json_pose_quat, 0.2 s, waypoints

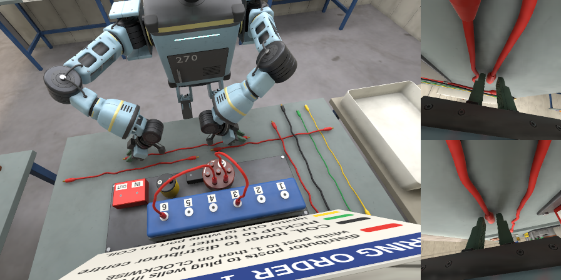R 421 -366 19, 2 -70 -71, 100 1 1, 22. L 413 139 19, 0 71 -71, -100 -1 -1, 22. Base. Camera 876 -50 765, -54 5 -84, 16 99 -4
{"right": {"position": [0.421, -0.366, 0.019], "rotation": [0.275, 0.651, 0.657, -0.263], "gripper": 0.022}, "left": {"position": [0.413, 0.139, 0.019], "rotation": [0.272, -0.656, 0.650, 0.270], "gripper": 0.022}, "base": [0.000, 0.000, 0.000]}

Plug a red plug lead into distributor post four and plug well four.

{"right": {"position": [0.420, -0.365, 0.013], "rotation": [0.274, 0.651, 0.658, -0.261]}, "left": {"position": [0.413, 0.139, 0.014], "rotation": [0.272, -0.656, 0.651, 0.268]}}
